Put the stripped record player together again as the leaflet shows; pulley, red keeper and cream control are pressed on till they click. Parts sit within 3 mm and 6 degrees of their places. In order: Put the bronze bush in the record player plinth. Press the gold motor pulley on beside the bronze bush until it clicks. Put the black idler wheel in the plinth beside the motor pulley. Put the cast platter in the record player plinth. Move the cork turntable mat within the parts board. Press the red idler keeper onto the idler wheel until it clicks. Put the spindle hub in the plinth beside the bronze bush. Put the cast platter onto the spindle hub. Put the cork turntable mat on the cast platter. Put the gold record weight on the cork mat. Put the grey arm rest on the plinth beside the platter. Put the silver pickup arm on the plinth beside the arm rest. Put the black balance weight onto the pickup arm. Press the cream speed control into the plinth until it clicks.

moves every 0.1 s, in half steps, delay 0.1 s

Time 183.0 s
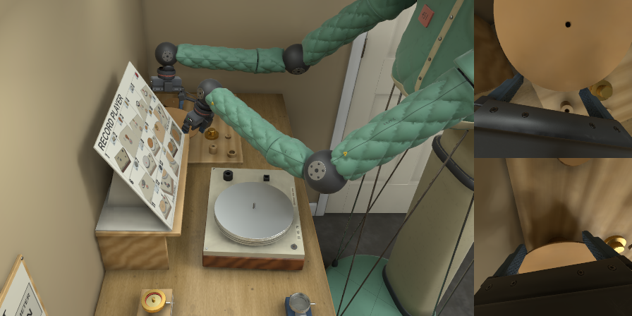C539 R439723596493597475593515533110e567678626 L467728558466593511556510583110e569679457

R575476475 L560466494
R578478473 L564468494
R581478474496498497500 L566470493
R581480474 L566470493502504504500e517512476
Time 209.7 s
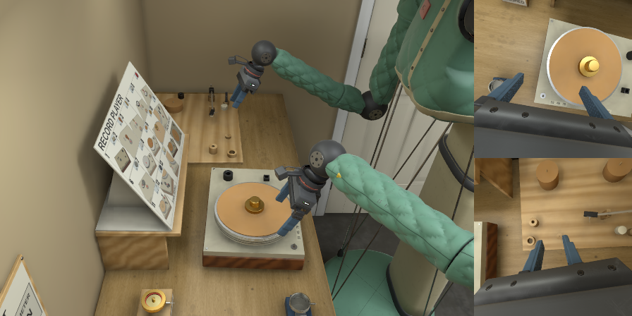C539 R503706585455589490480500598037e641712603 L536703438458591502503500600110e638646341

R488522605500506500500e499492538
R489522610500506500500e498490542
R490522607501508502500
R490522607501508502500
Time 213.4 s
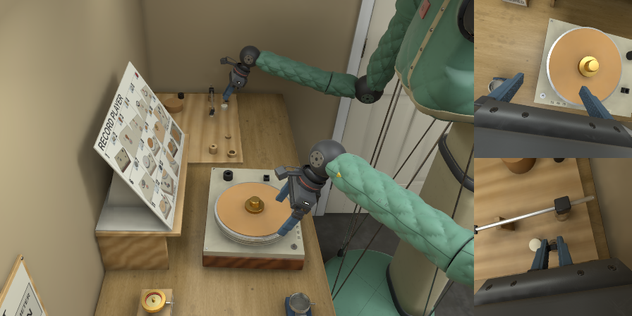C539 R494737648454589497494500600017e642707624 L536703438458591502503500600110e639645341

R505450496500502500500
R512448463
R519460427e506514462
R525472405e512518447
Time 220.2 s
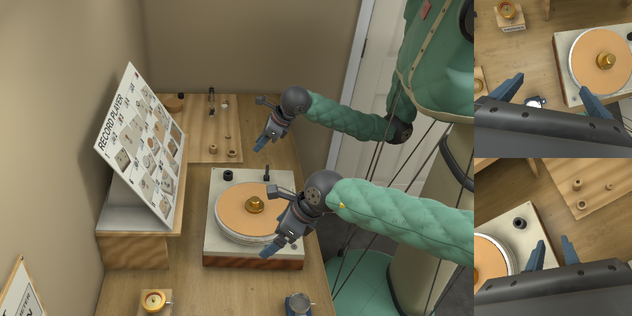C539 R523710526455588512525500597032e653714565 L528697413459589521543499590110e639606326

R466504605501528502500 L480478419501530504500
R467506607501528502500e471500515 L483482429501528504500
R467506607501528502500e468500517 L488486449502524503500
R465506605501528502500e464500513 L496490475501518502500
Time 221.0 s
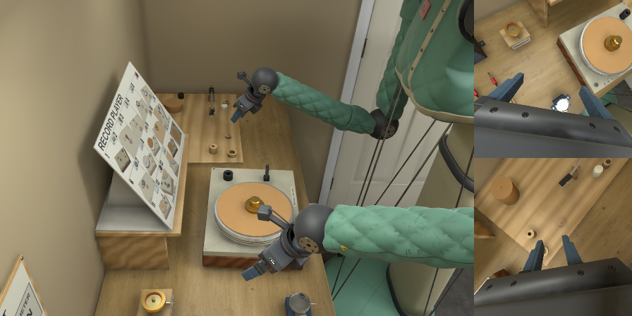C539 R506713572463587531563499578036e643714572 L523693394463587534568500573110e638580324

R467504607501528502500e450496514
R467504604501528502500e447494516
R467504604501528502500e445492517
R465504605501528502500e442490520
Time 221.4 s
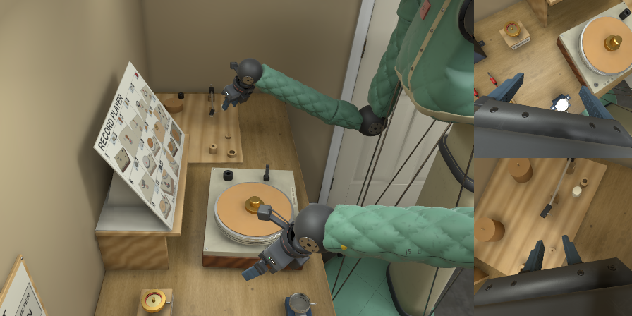C539 R498715595470587539578500562036e634714576 L523693395463587534568500573110e638580323

R467506607501530502504e439490522
R468504606501528502500
R469504603500526500500
R467504604500528500500
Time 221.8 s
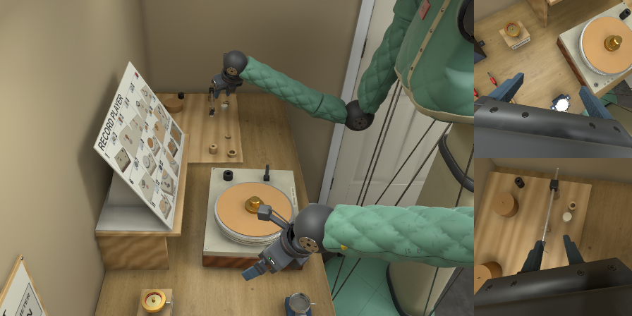C539 R489717622480587545591500541040e619711583 L523693395463587534568500573110e638580323

R467504601501528502500
R467506604501526502500e437478536
R471510596501522502500
R474516584501522502500
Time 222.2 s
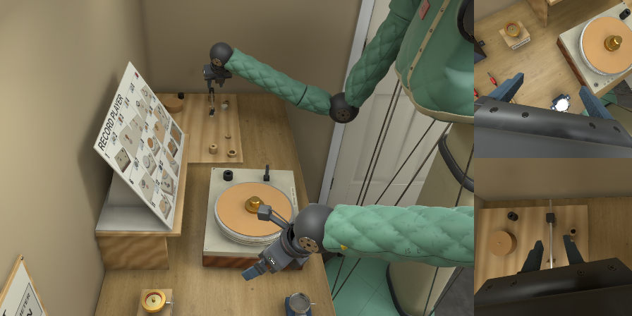C539 R483718642488587549597500524040e609708588 L523693395463587534568500573110e638580323

R481520563501522502500
R491520537501518502500
R498516517500512500500
R502510506500506500500
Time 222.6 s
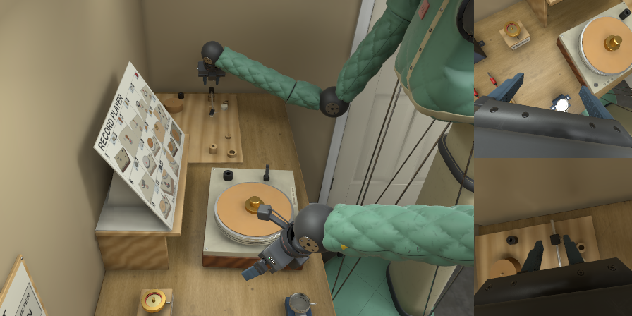C539 R479723654495586550600500510040e601704592 L523693395463587534568500573110e638579323

R502502503501504502500
hold
R501500502500500500500
hold
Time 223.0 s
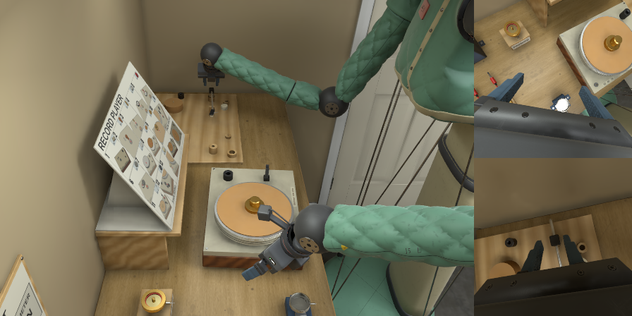C539 R479724654496586551600500507040e600704591 L523693395463587534568500573110e638579323

R501498502
R502500503
R505510509500498500500
R504522515499496498500
R503526513
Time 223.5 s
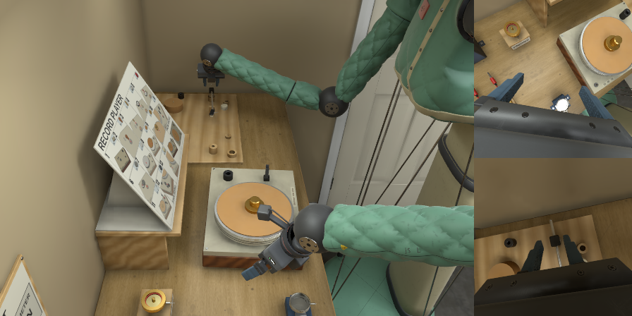C539 R479726655496586551600500508040e600704592 L523693395463587534568500573110e638579323

R502526509
R502526503
R503524500
R503518500
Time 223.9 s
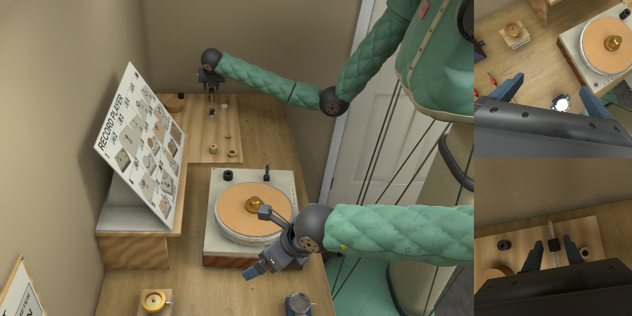C539 R479733656496586550600499509040e601704592 L523693395463587534568500573110e638579323

R502510503
hold
hold
R503498500498500501460
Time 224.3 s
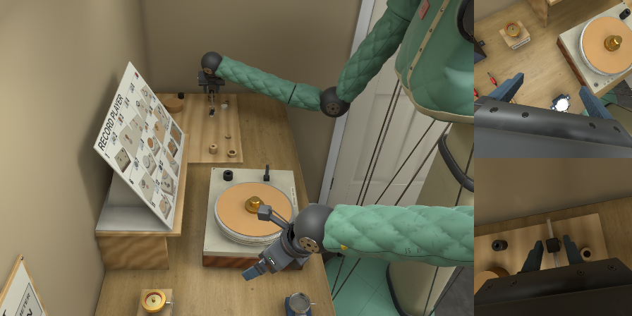C539 R479735656496586550600500509040e601705592 L523693395463587534568500573110e638579323

hold
R501498502500500500500
hold
hold
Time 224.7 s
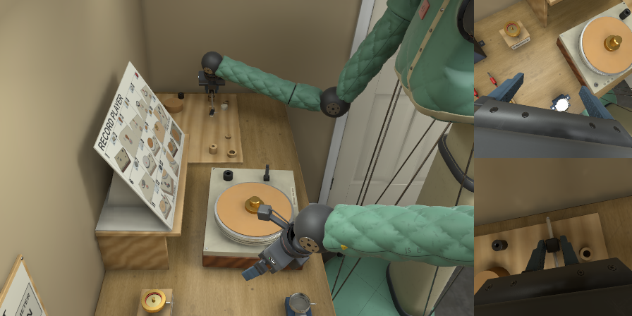C539 R479735656496586550600500509022e602705592 L523693395463587534568500573110e638579323

hold
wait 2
R501476502
R503452500500498500500e489494509
R502434496500488500500
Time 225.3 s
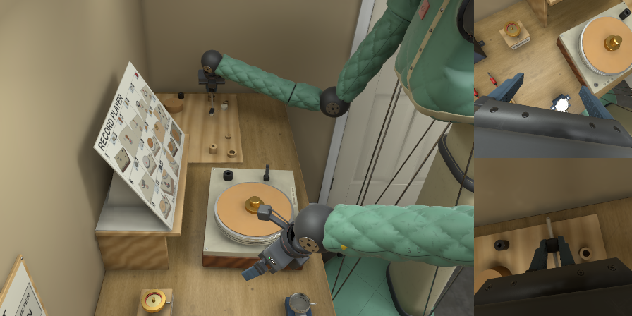C539 R479732656496586550600500509021e601704592 L523693395463587534568500573110e638579323

R503428488500478500500
R507438457500474500500
R511458420500472500500
R514474401500472500500e531514471
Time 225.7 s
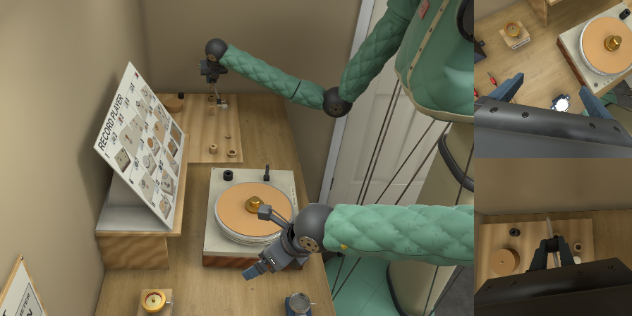C539 R480717646486586549596500528021e606706592 L523693395463587534568500573110e638579323

R515484392500474500500e531514468
R513490393498474501500e529512465
R515492395497474500500e528510468
R515490392499472498500
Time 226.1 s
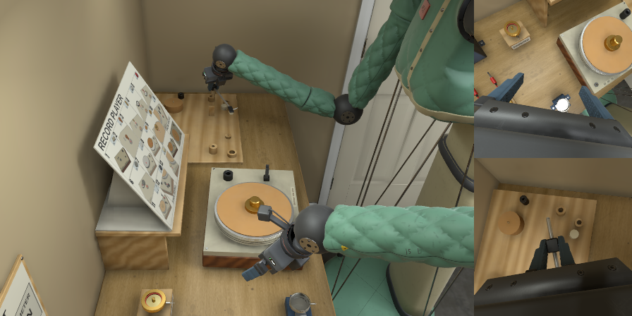C539 R483715625477586545589500545021e613709587 L523693394463587534568500573110e638580323

R516490394500472500500
R516490394498472501500
R516490394500472500500
R516490391499472498500e518504474
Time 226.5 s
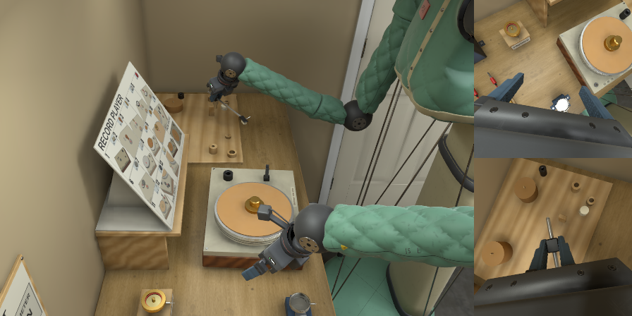C539 R486713598467586539576500565021e622712578 L523693395463587534568500573110e638580323

R516490391499472498500e516502478
R516488394498472501500e513502475
R516490394498472501500e512502473
R518490392499472498500e508500474
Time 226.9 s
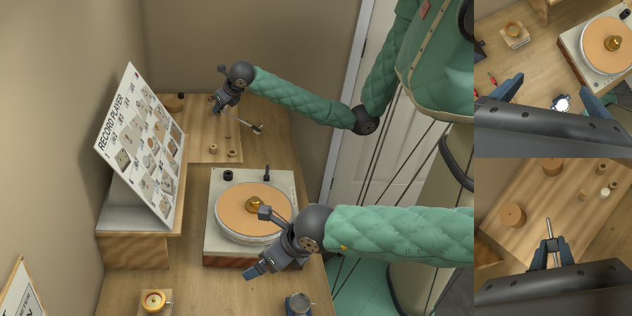C539 R489711576460586532562500578021e626712575 L523693395463587534568500573110e638580324

R515488392499472498500e502498473
R515490392500472500500e502498473
R516490394498474501500e500498474
R518488390497472500500
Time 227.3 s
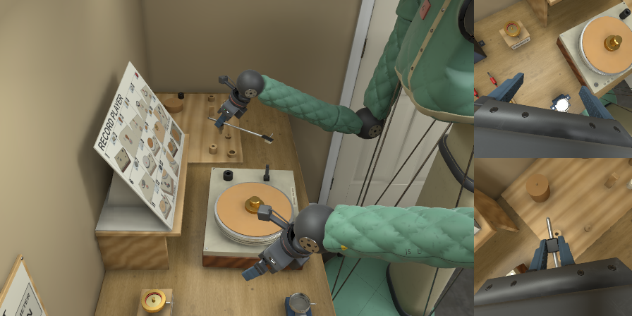C539 R492710552455586523545499590021e629712570 L523693395463587534568500573110e638580324

R518488390499472498500
R518490392500472500500
R517490395498472501500
R519492394497474500500e486496478
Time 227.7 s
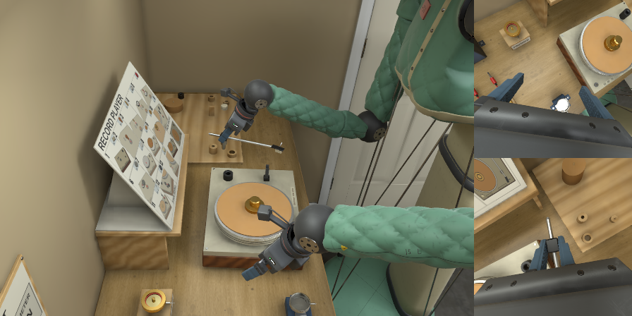C539 R496708527451586513524499597021e630712564 L523693394463587534568500573110e638580324

R518496400499476498500e474496492
R514508421500478500500e477496500
R509516447500480500500
R506516472497484500500
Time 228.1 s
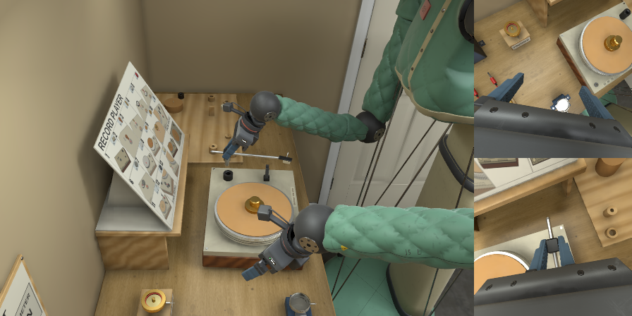C539 R499709507450586504507499600021e627712562 L523693394463587534568500573110e638580323

R504510492497490500500
R503506500500494500500
hold
R501496502
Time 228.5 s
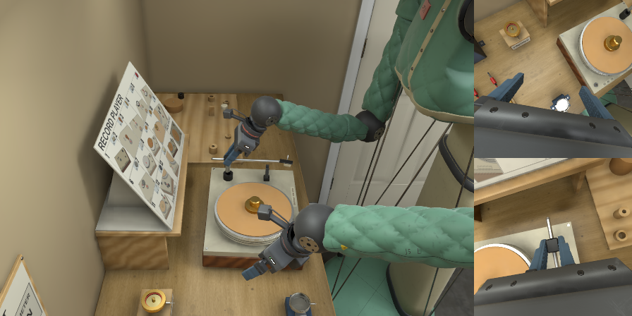C539 R499712504450586500500500600021e628712564 L523693395463587534568500573110e638580324

hold
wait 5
R502496503
hold
R502498503
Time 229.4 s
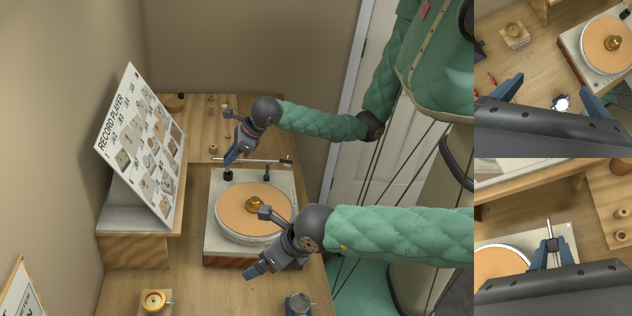C539 R499711504450586500500500600021e628712564 L523693395463587534568500573110e638580324

hold
hold
hold
R504500502
R505504504499500498500
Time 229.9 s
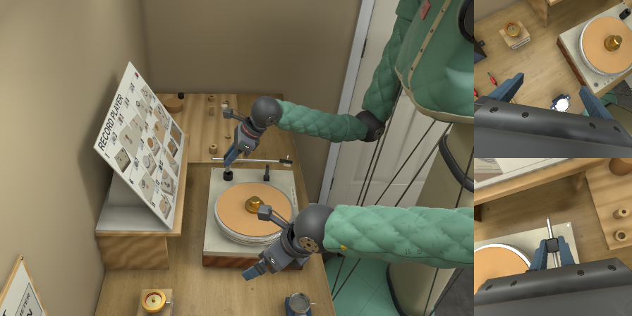C539 R499712504450586500500500600021e628712564 L523693395463587534568500573110e638580324

R505506504
R504506502
R501506502
R501506502
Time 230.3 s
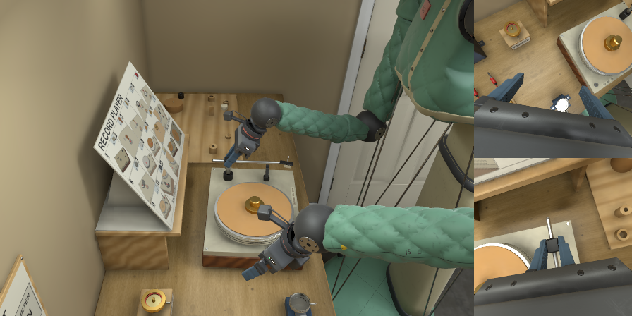C539 R500714504450587500500500600021e629712564 L523693395463587534568500573110e638580324

R502506503
R502506503
R501506502
R501506502
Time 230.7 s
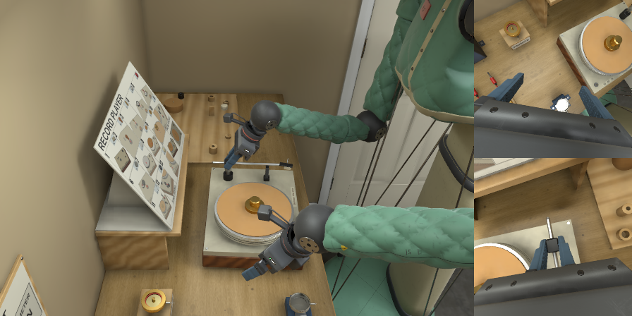C539 R499716504450587500500500600021e629712565 L523693395463587534568500573110e638580323

R502508503
R502508503
R501506502
R501504502501500502510
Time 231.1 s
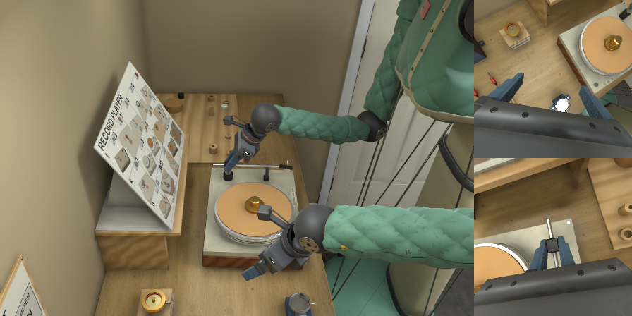C539 R499718504450587500500500600021e630712565 L523693395463587534568500573110e638580323

R501502502501500502508
R502500503500500500500
hold
hold
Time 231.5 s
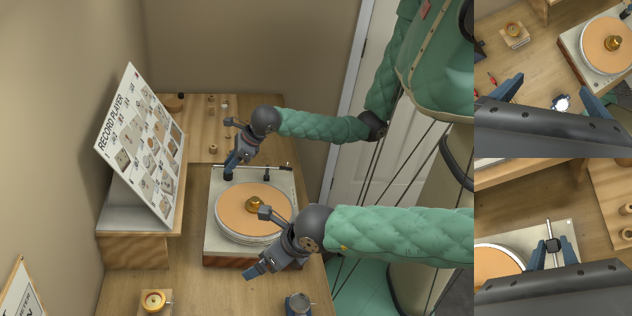C539 R499718505450587500500500600029e630712565 L523693395463587534568500573110e638580324

hold
hold
R501474502
R501454504502498499500
R500452513508488494500
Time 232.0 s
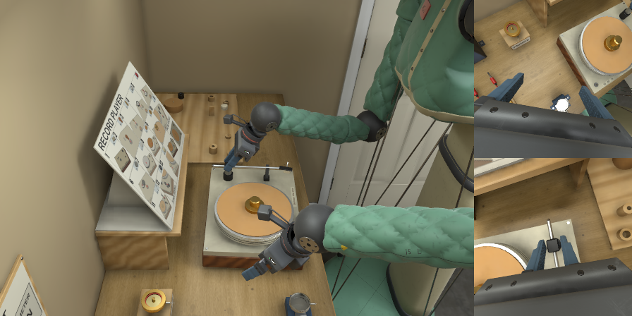C539 R499715505450587500500500600029e630712565 L523693395463587534568500573110e638580323

R494458528516480488505
R481476560519476485500
R472496591519474485500
R469510603519474485500
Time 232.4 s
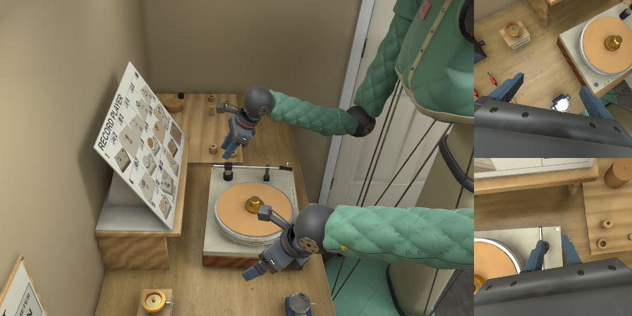C539 R496709514458590504484489598034e620711570 L523693394463587534568500573110e638580324

R467512604520474487500e443484583
R469512603522474486500e443478583
R470514602523474484500e445476579
R467514601522472483500
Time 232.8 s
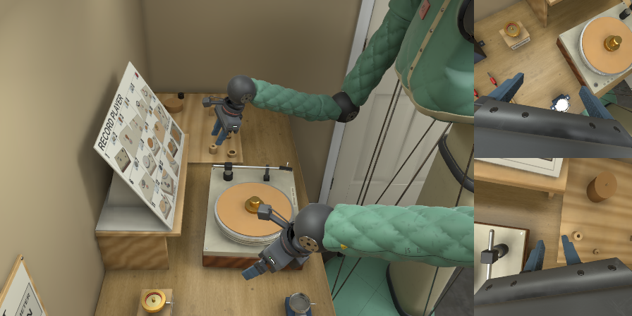C539 R488713539468594512460475588034e607707593 L523693395463587534568500573110e638580323

R466512603521472484505
R467512604522472486500
R468514606523472484500
R467510601521474484500
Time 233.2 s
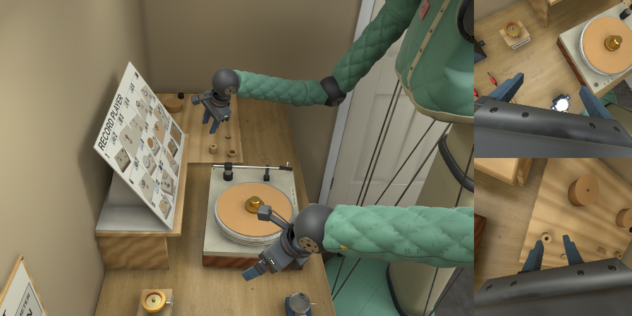C539 R481716559475595521442468575039e600702608 L523693395463587534568500573110e638580323

R465510605521472484500
R467512601522472486500
R467512601523474484500
R466510603523472484500
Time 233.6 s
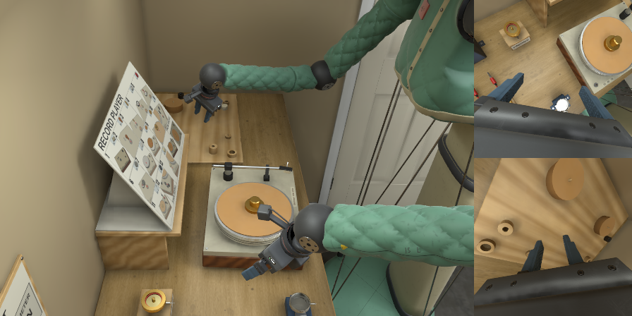C539 R472720585482592534421466551039e591691628 L523693395463587534568500573110e638579323

R466510600521472484505
R466510603521474484500
R467510601522474486500
R467508601522472486500
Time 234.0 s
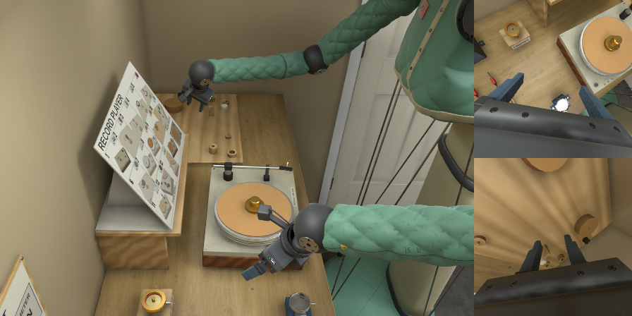C539 R465722604484589544410469531044e587683637 L523693395463587534568500573110e638579323

R464510604522470486500
R465510601521472484500
R465508601522474486500
R468508593519476488500
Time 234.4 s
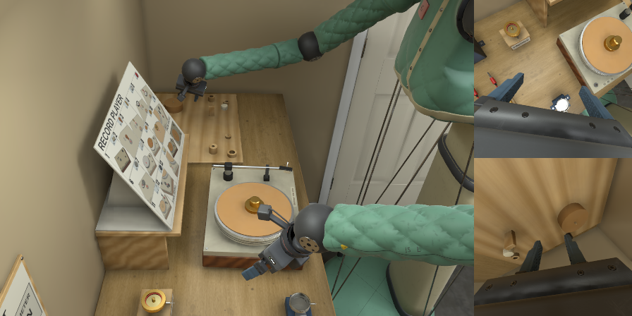C539 R457725626484582555403477506044e582674648 L523693395463587534568500573110e638579323

R475508575514480489500
R482502555511484491500
R490500533508490497500
R496498518504496499500
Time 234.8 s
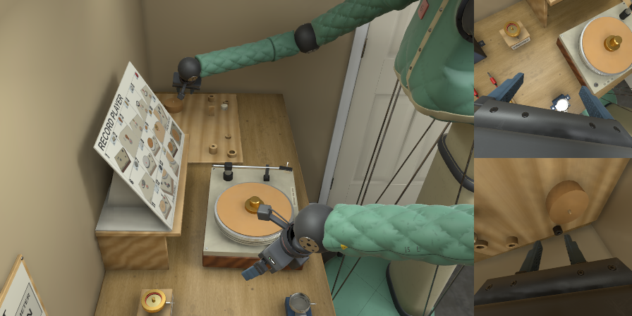C539 R452727641483577561402485490044e579667653 L523693395463587534568500573110e638579323

hold
hold
hold
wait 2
R503500500
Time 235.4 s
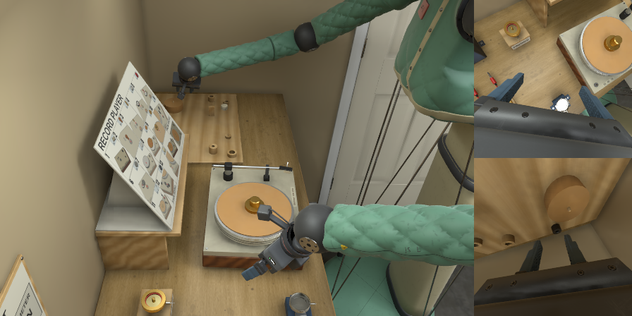C539 R451727642482577562402486489044e579667653 L523693395463587534568500573110e638579323

hold
hold
hold
Re497512480
Re505534461
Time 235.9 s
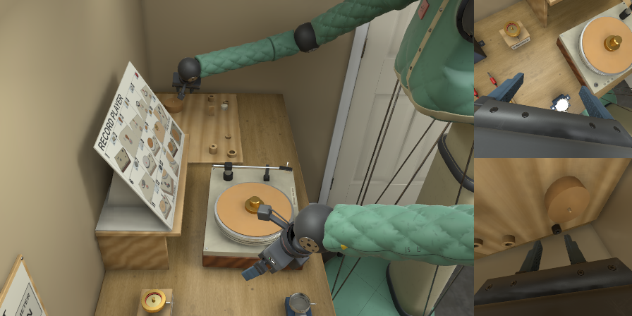C539 R451727642482576562402485490044e579668652 L523693395463587534568500573110e638579323

Re509546447
Re510548441
Re508546438
Re506546437
